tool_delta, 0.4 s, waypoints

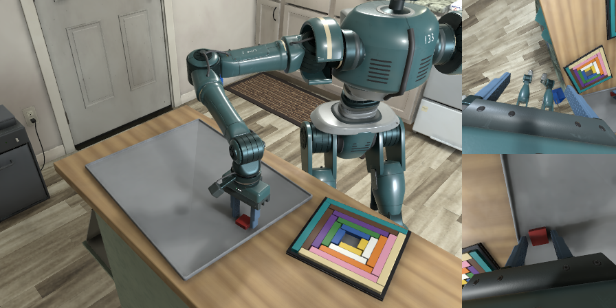R 33 716 712, 0 100 0, -76 0 65, 47. L 597 420 672, 0 100 0, -99 0 -15, 110. Base. Camera 1602, 0 59 81, 100 0 0

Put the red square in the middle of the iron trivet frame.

R500500500500500500480 B500501500
